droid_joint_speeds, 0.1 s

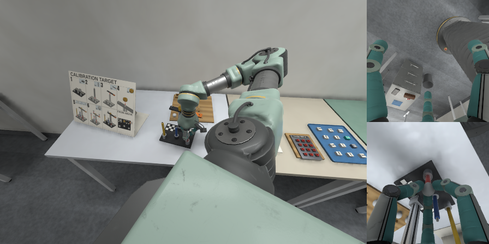R joints 65 93 -92 132 -131 82 154, 259 -433 91, 0 0 -100, 72 70 0, 17, tips 0 -16 146, 15 9 145, -14 8 146. L joints 123 56 -86 117 -111 138 -76, 358 276 430, 0 0 -100, 0 -100 0, 142, tips 0 82 147, 71 -41 147, -71 -41 147. Torso joints 415. Base. Head -59 48. Camera 63 -65 648, 34 -57 -75, -86 -52 0

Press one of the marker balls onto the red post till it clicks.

[0.02, 0.00, 0.04, -0.02, 0.04, 0.05, -0.06, 0.91, 0.000, 0.000, 0.000, 0.000, 0.000, 0.000, 0.000, 0.000, 0.000, 0.00, -0.01, -0.01, -0.02, -0.01, 0.00, -0.01, 0.00, 0.000, 0.000, 0.000, 0.000, 0.000, 0.000, 0.000, 0.000, 0.000, -0.001, 0.000, 0.000, 0.00, 0.00, 0.00]
